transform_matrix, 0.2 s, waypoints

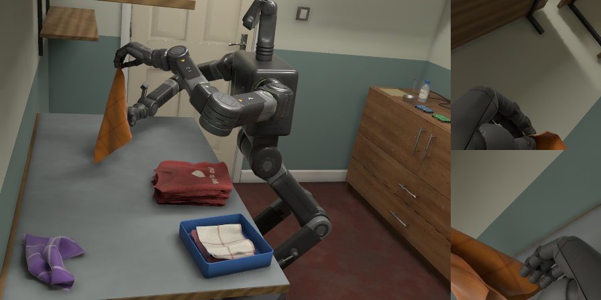R 494 -54 122, 0 100 -9, 100 0 0, 44, tips 15 17 125, 21 76 126, 4 76 125, -12 77 122, -28 79 109. L 508 29 363, 58 -40 -71, -58 40 -70, 0, tips 14 -48 124, 20 -58 124, 4 -57 126, -13 -52 122, -28 -54 109. Base. Camera 586 1617 784, -26 -88 -40, -96 23 13
right matrix: 0.002 1.000 -0.003 0.494 0.086 0.003 0.996 -0.054 0.996 -0.002 -0.086 0.122; gripper: 0.044; thumb: 0.015 0.017 0.125; index: 0.021 0.076 0.126; middle: 0.004 0.076 0.125; ring: -0.012 0.077 0.122; little: -0.028 0.079 0.109
left matrix: -0.569 -0.584 0.579 0.508 -0.822 0.404 -0.400 0.029 0.000 -0.704 -0.711 0.363; gripper: 0.000; thumb: 0.014 -0.048 0.124; index: 0.020 -0.058 0.124; middle: 0.004 -0.057 0.126; ring: -0.013 -0.052 0.122; little: -0.028 -0.054 0.109
base: 0.000 0.000 0.000

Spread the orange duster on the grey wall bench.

right matrix: 0.003 1.000 -0.003 0.494 0.087 0.003 0.996 -0.046 0.996 -0.003 -0.087 0.121; middle: 0.004 0.077 0.125
left matrix: -0.569 -0.584 0.579 0.509 -0.822 0.405 -0.400 0.029 -0.001 -0.703 -0.711 0.363; thumb: 0.017 -0.064 0.117; index: 0.020 -0.051 0.122; middle: 0.005 -0.051 0.123; ring: -0.013 -0.053 0.122
